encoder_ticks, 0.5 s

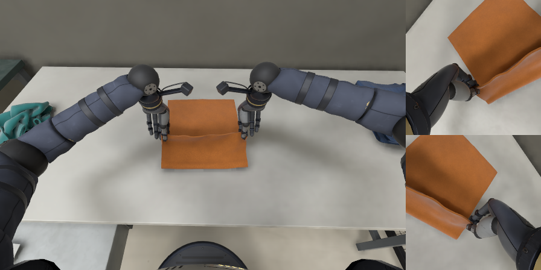R joints 75 37 -86 96 71 -83 58, 504 -137 893, -50 -2 -87, 87 3 -50, 0, tips 18 38 124, 22 51 126, 7 46 124, -13 47 122, -28 49 109. L joints 56 32 -60 99 56 -99 57, 494 126 893, -50 -2 -87, -87 -3 50, 0, tips 17 -40 125, 22 -52 126, 3 -45 124, -12 -47 121, -28 -49 110. Torso joints 707. Base. Head 0 54. Camera 123 0 1409, 59 0 -81, 0 -100 0
2900,2469,1074,3145,2860,1106,2705,0,18,38,124,22,51,126,7,46,124,-13,47,122,-28,49,109,2683,2408,1367,3172,2690,917,2694,0,17,-40,125,22,-52,126,3,-45,124,-12,-47,121,-28,-49,110,707,0,0,2048,2048,2662

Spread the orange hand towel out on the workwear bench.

2887,2372,1050,2922,2898,1143,2582,0,20,75,104,18,27,114,5,38,119,-13,47,122,-28,50,109,2696,2344,1352,2971,2689,972,2593,0,21,-81,102,18,-26,113,5,-39,119,-12,-47,122,-28,-49,110,707,0,0,2048,2048,2661
